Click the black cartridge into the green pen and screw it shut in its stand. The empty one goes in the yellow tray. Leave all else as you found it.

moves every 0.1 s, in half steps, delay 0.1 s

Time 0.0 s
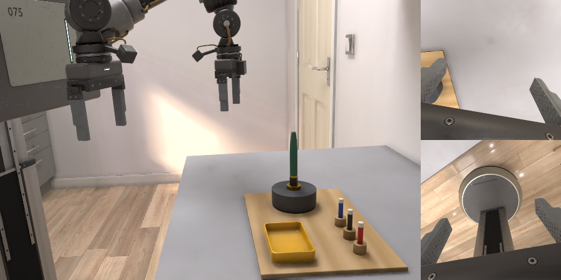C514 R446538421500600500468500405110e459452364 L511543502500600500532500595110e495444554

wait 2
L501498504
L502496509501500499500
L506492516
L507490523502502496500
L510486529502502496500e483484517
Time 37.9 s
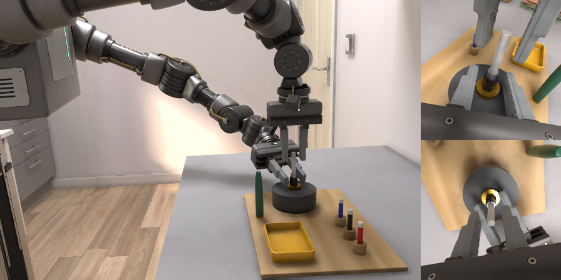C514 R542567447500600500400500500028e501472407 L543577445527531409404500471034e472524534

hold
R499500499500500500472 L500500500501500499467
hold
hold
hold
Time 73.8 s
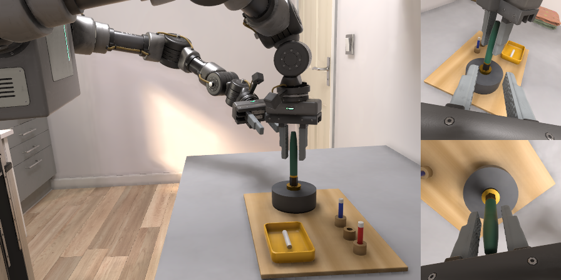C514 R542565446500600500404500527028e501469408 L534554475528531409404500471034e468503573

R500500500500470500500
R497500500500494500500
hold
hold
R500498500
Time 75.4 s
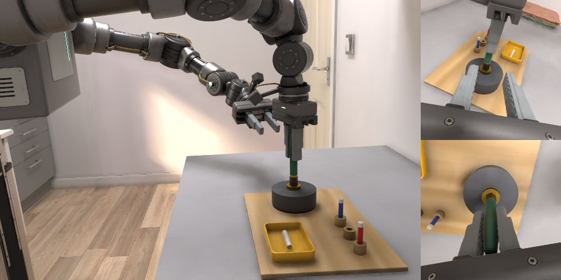C514 R542565446500600500487500599016e502476405 L534554475528531409404500471034e468503573

R499500501500624500500e500500500
R500500500500624500500e500498503
R500500500500622500500e500498503
R497500500500624500500e500500497
R500500500500622500500e500496500
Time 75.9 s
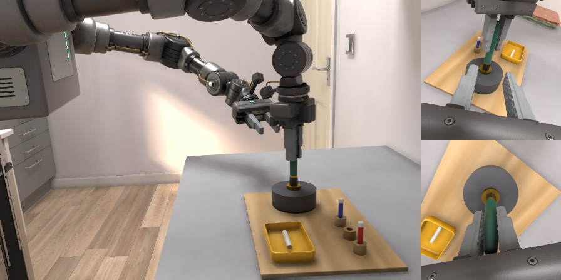C514 R542565446501600500582500557016e502476405 L534554475528531409404500471034e468503573

R500500500501622501500e500498500
R500500500501624501500e500502503
R499500501500622500500e500500500
R499500501500624500500e500498500
R499500501500622500500e500502500
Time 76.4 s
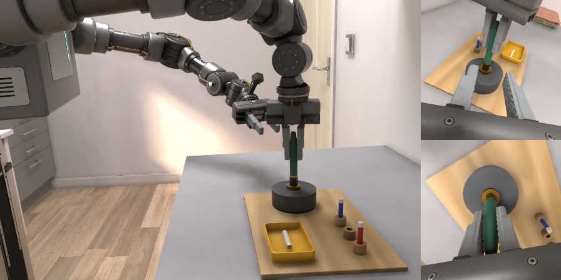C514 R542565446501600500589499454016e502475405 L534554475528531409404500471034e468503573

R500500500501608501500e500500500
R500498500501594501500
R500498500501578501500
R499498501500564500500e500502497
R497500500500538500500
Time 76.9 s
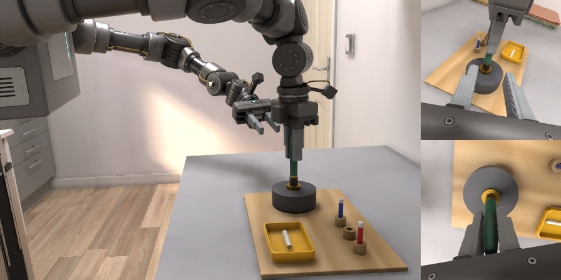C514 R542565447500600500531500405016e502477405 L534554475528531409404500471034e468503573

R497500500500516500500
hold
hold
R500500500500502500518
hold
hold
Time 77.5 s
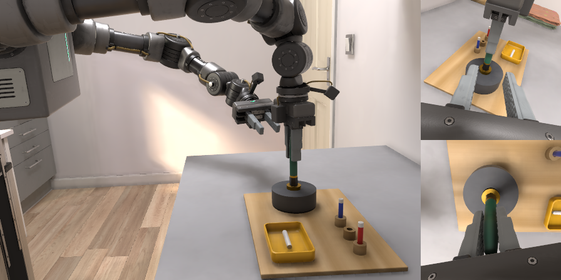C514 R542565446500600500524500403016e502476405 L534554475528531409404500471034e468503573

hold
hold
hold
R500494500500500500516
R500474500
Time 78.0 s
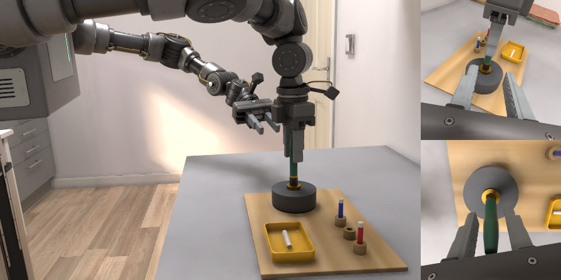C514 R542565446500600500523500403048e502476405 L534554475528531409404500471034e468503573

R500450500e496456501
R497422500e492432499
R497402500e486418502
R499394499e481416503
R500398500e480424507
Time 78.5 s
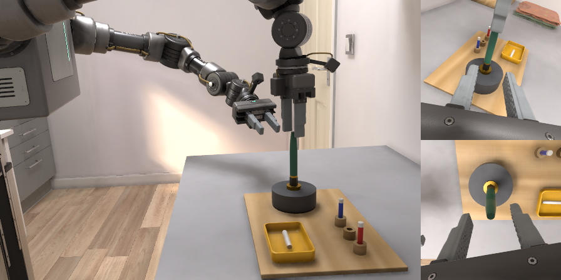C514 R542545446501600500523500403050e499460405 L534554475528531409404500471034e468503573

R500418500e480438510
R500442500e484454512
R499470501e490472509
R500488500
hold
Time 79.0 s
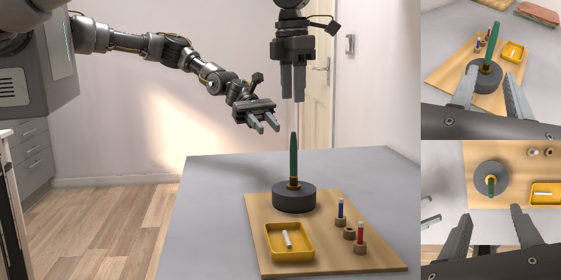C514 R542532447500600500524500403050e496449407 L534554475528531409404500471034e468503573

hold
hold
hold
hold
hold
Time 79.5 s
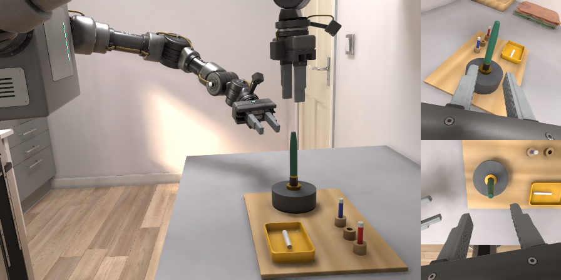C514 R542532447500600500524500403050e496449407 L534554475528531409404500471034e468503573

hold
hold
hold
hold
hold
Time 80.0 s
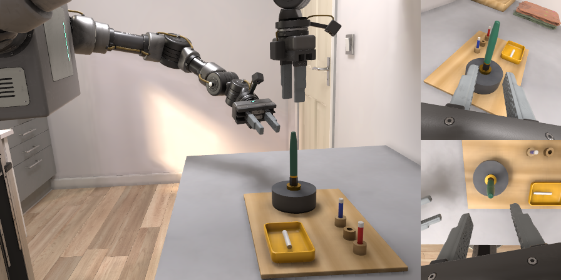C514 R542532446500600500524500403050e496449407 L534554475528531409404500471034e468503573

done
